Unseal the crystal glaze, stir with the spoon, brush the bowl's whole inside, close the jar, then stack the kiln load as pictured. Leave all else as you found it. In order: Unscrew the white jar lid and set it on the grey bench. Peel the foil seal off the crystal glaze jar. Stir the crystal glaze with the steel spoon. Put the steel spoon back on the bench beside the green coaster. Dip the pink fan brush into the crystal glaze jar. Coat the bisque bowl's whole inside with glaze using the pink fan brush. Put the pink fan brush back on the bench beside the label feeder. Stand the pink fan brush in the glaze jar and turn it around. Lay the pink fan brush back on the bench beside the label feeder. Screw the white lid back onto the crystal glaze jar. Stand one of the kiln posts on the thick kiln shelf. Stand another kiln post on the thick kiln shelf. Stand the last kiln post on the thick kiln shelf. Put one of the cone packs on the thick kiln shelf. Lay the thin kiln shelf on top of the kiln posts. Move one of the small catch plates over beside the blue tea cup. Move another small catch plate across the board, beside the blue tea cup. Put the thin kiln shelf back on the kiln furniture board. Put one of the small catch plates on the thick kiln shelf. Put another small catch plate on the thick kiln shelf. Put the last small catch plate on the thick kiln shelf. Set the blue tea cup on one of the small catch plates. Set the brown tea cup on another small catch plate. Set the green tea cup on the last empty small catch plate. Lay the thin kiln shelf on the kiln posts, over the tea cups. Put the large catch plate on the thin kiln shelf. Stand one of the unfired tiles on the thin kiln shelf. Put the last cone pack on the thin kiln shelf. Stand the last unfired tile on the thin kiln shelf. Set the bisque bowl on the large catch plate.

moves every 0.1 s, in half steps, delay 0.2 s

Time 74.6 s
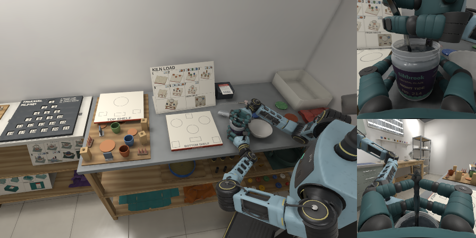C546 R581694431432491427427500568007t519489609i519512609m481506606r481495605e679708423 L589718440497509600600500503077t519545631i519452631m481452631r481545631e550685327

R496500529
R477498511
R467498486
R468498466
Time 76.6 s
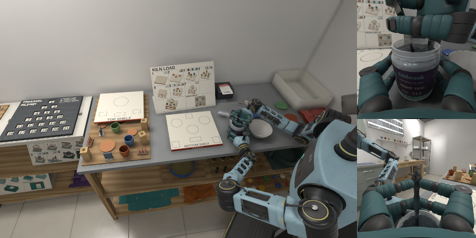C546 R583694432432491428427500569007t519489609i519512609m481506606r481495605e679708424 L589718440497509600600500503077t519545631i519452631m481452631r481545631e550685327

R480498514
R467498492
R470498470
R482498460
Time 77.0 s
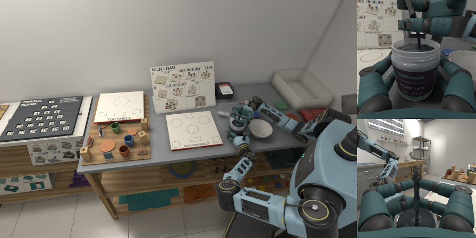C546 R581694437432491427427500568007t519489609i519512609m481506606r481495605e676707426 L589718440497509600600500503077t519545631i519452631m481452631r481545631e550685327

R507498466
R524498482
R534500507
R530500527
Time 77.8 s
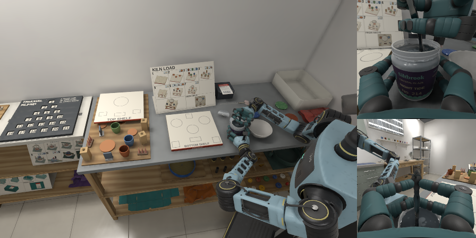C546 R584694436432491427427500568007t519489609i519512609m481506606r481495605e678707425 L589718440497509600600500503077t519545631i519452631m481452631r481545631e550685327

R475498465
R488496460
R498498469
hold
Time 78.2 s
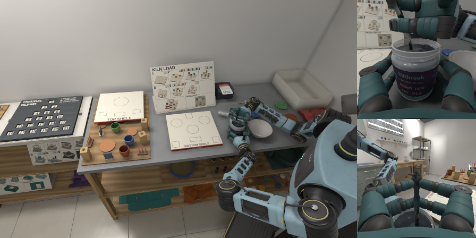C546 R579694433432491427427500568007t519489609i519512609m481506606r481495605e676708425 L589718440497509600600500503077t519545631i519452631m481452631r481545631e550685327

hold
hold
hold
hold
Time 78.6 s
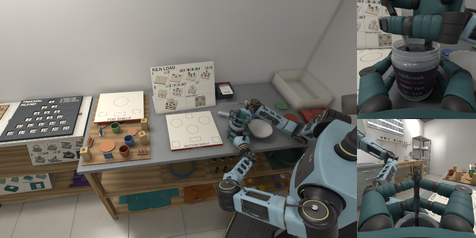C546 R579694431432491427427500568007t519489609i519512609m481506606r481495605e677709424 L589718440497509600600500503077t519545631i519452631m481452631r481545631e550685327

hold
hold
hold
hold
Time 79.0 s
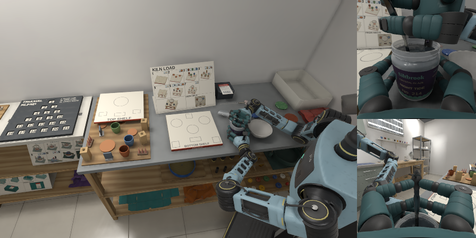C546 R579694431432491427427500568007t519489609i519512609m481506606r481495605e677709424 L589718440497509600600500503077t519545631i519452631m481452631r481545631e550685327

hold
hold
hold
hold
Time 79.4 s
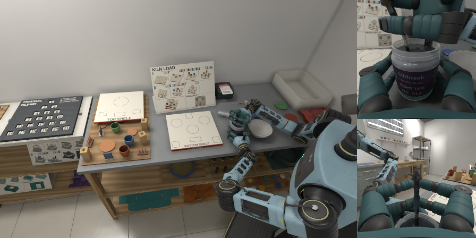C546 R579694431432491427427500568007t519489609i519512609m481506606r481495605e677709424 L589718440497509600600500503077t519545631i519452631m481452631r481545631e550685327

hold
hold
hold
hold
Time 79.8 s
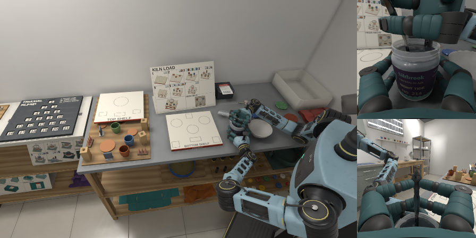C546 R579694431432491427427500568007t519489609i519512609m481506606r481495605e677709424 L589718440497509600600500503077t519545631i519452631m481452631r481545631e550685327

hold
hold
hold
hold
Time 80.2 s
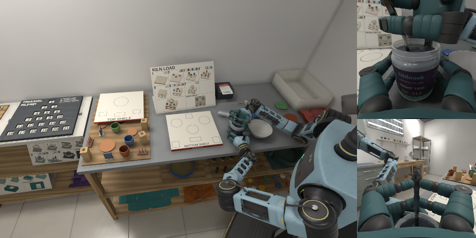C546 R579694431432491427427500568007t519489609i519512609m481506606r481495605e677709424 L589718440497509600600500503077t519545631i519452631m481452631r481545631e550685327

hold
hold
hold
hold
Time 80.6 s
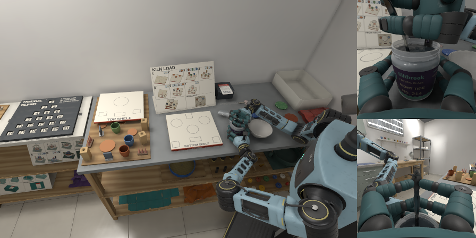C546 R579694431432491427427500568007t519489609i519512609m481506606r481495605e677709424 L589718440497509600600500503077t519545631i519452631m481452631r481545631e550685327

hold
hold
hold
hold
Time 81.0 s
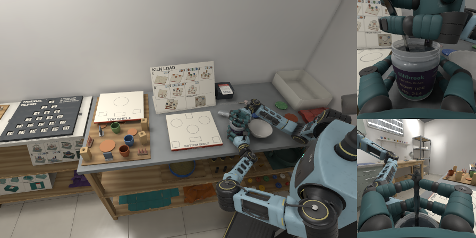C546 R579694431432491427427500568007t519489609i519512609m481506606r481495605e677709424 L589718440497509600600500503077t519545631i519452631m481452631r481545631e550685327

hold
hold
hold
hold
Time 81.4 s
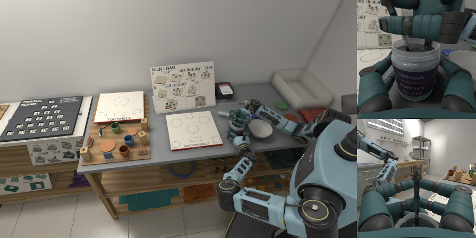C546 R579694431432491427427500568007t519489609i519512609m481506606r481495605e677709424 L589718440497509600600500503077t519545631i519452631m481452631r481545631e550685327

hold
hold
hold
hold
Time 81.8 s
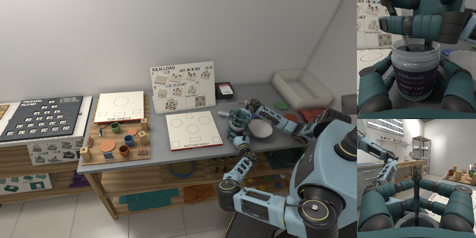C546 R579694431432491427427500568007t519489609i519512609m481506606r481495605e677709424 L589718440497509600600500503077t519545631i519452631m481452631r481545631e550685327

hold
hold
hold
hold
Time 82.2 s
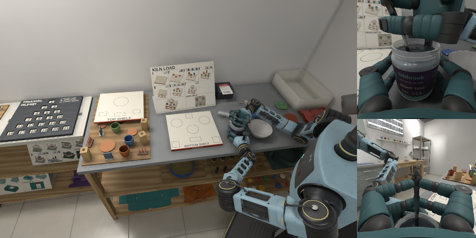C546 R579694431432491427427500568007t519489609i519512609m481506606r481495605e677709424 L589718440497509600600500503077t519545631i519452631m481452631r481545631e550685327

hold
hold
R515498498
R531498504
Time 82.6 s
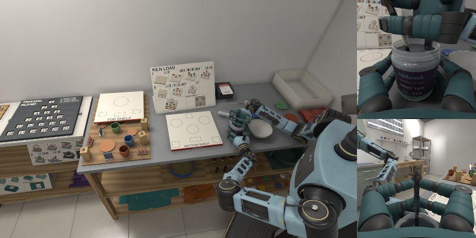C546 R579694431432491427427500568007t519489609i519512609m481506606r481495605e677709424 L589718440497509600600500503077t519545631i519452631m481452631r481545631e550685327

R536498519
R527498535
R505500537
R483498522
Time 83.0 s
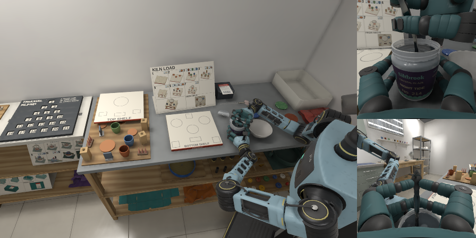C546 R584694433432491427427500568007t519489609i519512609m481506606r481495605e680708424 L589718440497509600600500503077t519545631i519452631m481452631r481545631e550685327

R467498495
R463498469
R476498457
R499498459
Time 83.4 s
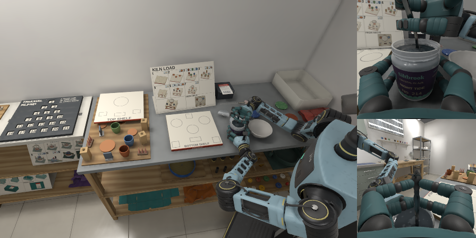C546 R580694436432491427427500568007t519489609i519512609m481506606r481495605e675708426 L589718440497509600600500503077t519545631i519452631m481452631r481545631e550685327

R524498479
R538498502
R535498526
R521500540
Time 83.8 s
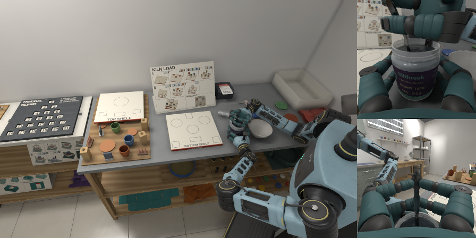C546 R581694431432491427427500568007t519489609i519512609m481506606r481495605e679708423 L589718440497509600600500503077t519545631i519452631m481452631r481545631e550685327

R495500533
R472498513
R464498484
R467498462
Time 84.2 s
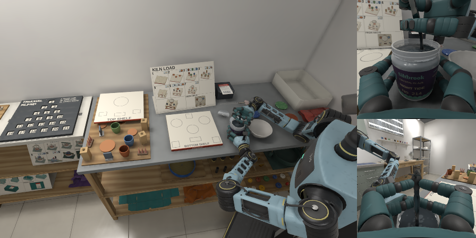C546 R583694437432491427427500568007t519489609i519512609m481506606r481495605e677707426 L589718440497509600600500503077t519545631i519452631m481452631r481545631e550685327

R488498457
R511498464
R530498487
R539498513
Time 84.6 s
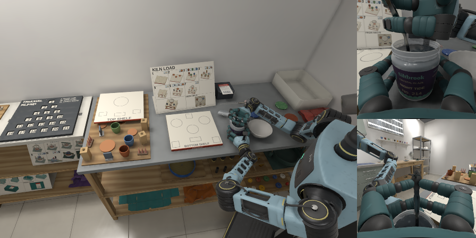C546 R579694432432491427427500568007t519489609i519512609m481506606r481495605e677708424 L589718440497509600600500503077t519545631i519452631m481452631r481545631e550685327

R529500534
R511500539
R486498525
R469498502
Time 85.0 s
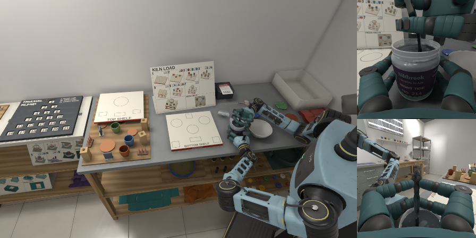C546 R585694435432491427427500569007t519489609i519512609m481506606r481495605e679707425 L589718440497509600600500503077t519545631i519452631m481452631r481545631e550685327

R463498475
R474498458
R496498459
R518498471
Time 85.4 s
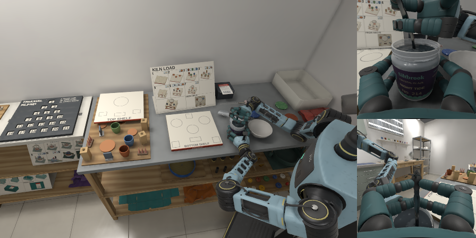C546 R579694434432491427427500568007t519489609i519512609m481506606r481495605e675708425 L589718440497509600600500503077t519545631i519452631m481452631r481545631e550685327

R534498498
R538498523
R523498537
R502498537
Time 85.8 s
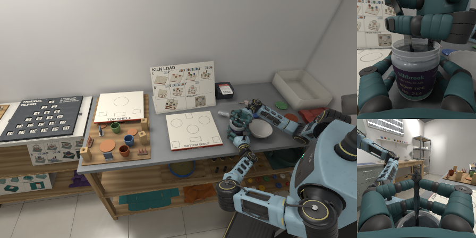C546 R583694432432491428427500569007t519489609i519512609m481506606r481495605e680708424 L589718440497509600600500503077t519545631i519452631m481452631r481545631e550685327

R478498515
R463498491
R466498466
R481498456
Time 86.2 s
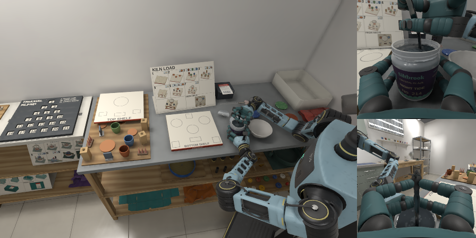C546 R581694437432491427427500568007t519489609i519512609m481506606r481495605e676707426 L589718440497509600600500503077t519545631i519452631m481452631r481545631e550685327

R506498463
R529498480
R537498509
R534500531
